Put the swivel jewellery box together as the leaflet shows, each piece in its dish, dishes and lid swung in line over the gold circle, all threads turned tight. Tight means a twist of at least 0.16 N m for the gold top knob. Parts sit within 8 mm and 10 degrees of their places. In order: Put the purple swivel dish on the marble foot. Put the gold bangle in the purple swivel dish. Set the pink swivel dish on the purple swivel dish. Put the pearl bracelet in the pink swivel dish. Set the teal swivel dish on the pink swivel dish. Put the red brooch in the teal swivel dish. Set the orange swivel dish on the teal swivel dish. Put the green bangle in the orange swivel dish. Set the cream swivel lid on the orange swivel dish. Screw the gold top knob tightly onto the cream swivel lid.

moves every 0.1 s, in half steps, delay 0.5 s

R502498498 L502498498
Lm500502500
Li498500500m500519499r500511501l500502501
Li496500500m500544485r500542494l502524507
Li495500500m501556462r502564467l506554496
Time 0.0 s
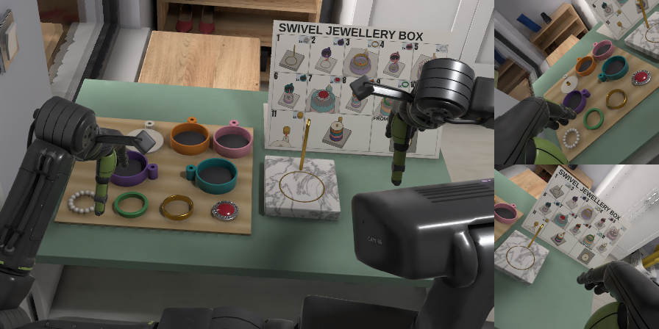C541 R570655446500600499513501599096t515488623i521606624m504606625r487607622l472604602e642622404 L457679445500600499486499401096t515512623i521394624m504394625r487393622l472396602e430679370

Lm502542456r503552448l507562468
Li498500500m502519468r502525456l504539454
Ll502512462
Lm501501493
Lm500500495r500499495l501500494
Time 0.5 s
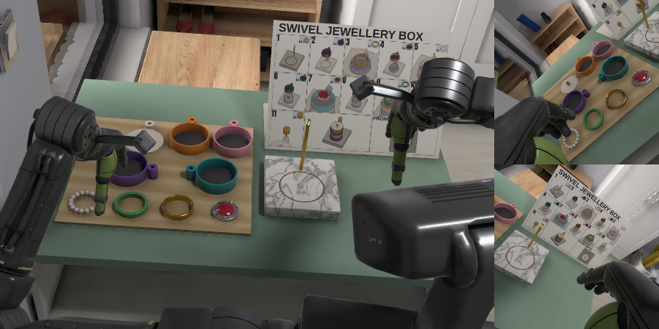C541 R571655446500600499513501599096t515488623i521606624m504606625r487607622l472604602e642622404 L457679445500600499486499401086t515512623i518395624m504426618r487421620l473410608e430679370

R512498492 L502496509r500500498l500500498
R529500485 L506496523r500500498l500500499
R551500477 L509496540r500500498
R571498469 L512496555r500500498
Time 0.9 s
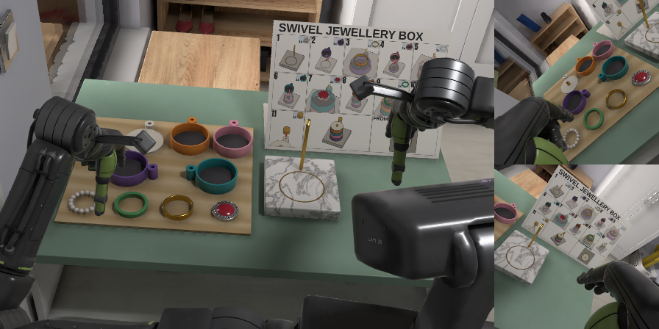C541 R571655446500600499513501599096t515488623i521606624m504606625r487607622l472604602e642622404 L457679445500600499486499401071t515512623i516395624m506457578r490461571l479461562e430679370

R587498462 L510498553
R596500455 L507498540r500500499
R594500455 L504498523
R585500461 L503496507
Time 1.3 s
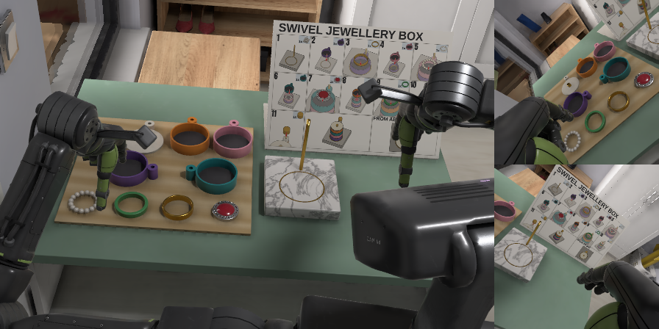C541 R574656444500600499513500599096t515488623i521606624m504606625r487607622l472604602e645622403 L457679449500600499486499401072t515512623i516395624m506456574r490460568l479461560e429676370

R565500470
R545498478
R527498487
hold
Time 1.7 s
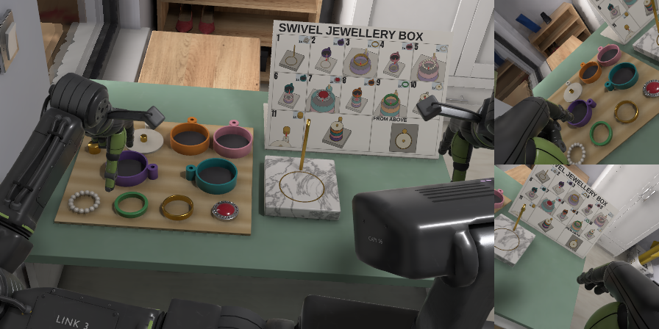C541 R596656435500600500513500599096t515488623i521606624m504606625r487607622l472604602e666628391 L459679460500600498486498401072t515512623i516395624m506456574r490460566l479461560e429662373

hold
hold
hold
hold
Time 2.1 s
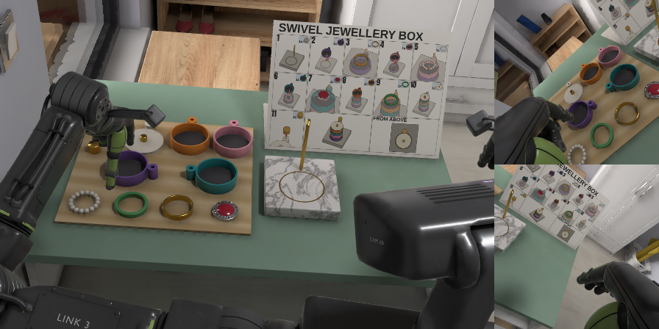C541 R606656430500600500512500599096t515488623i521606624m504606625r487607622l472604602e673632385 L459679460500600499486499401072t515512623i516395624m506456574r490460566l479461560e429662373

R505498497 L505496497
hold
hold
R502498498 L502496498
B505500495
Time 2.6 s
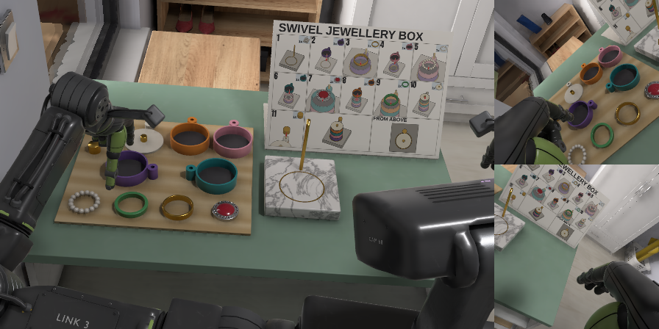C541 R607656430500600499512501599096t515488623i521606624m504606625r487607622l472604602e674632384 L459679460500600499486499401072t515512623i516395624m506456574r490460566l479461560e429662373

B517501482
B531502466
B540502455
B542502454
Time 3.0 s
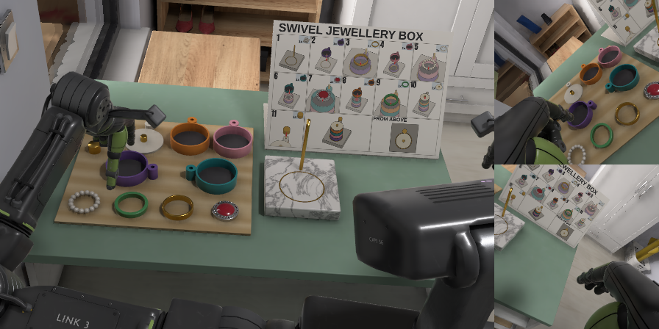C541 R607656430500600499513501599096t515488623i521606624m504606625r487607622l472604602e675632384 L459679459500600499486499401072t515512623i516395624m506456574r490460566l479461560e429662373

B536502461
B524501474
hold
hold
